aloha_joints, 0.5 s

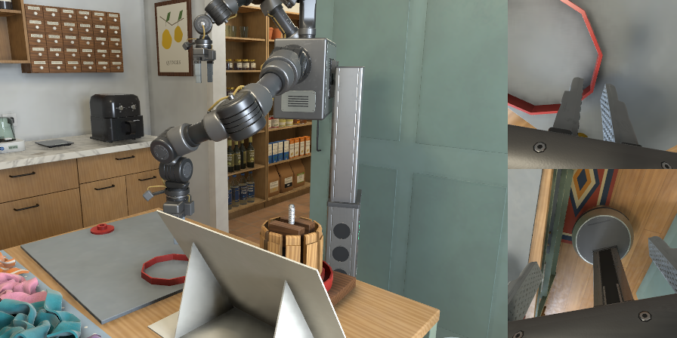R joints 148 -5 -132 100 -31 50 -160, 448 -10 521, 0 0 -100, 0 -100 0, 110. L joints 6 72 -30 96 -70 -20 103, 312 558 81, 0 0 -100, 8 -100 0, 20. Torso joints 908. Base. Camera -219 1647 563, 26 -94 -22, -96 -27 0
[0.110, 1.260, -0.521, 1.684, -1.213, -0.352, 1.799, 0.18, 2.589, -0.095, -2.308, 1.753, -0.537, 0.865, -2.786, 1.00, 0.908, 0.000, 0.000, 0.000]

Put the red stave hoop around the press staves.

[0.110, 1.173, -0.554, 1.576, -1.148, -0.396, 1.713, 0.18, 2.589, -0.095, -2.308, 1.753, -0.537, 0.865, -2.786, 1.00, 0.908, 0.000, 0.000, 0.000]
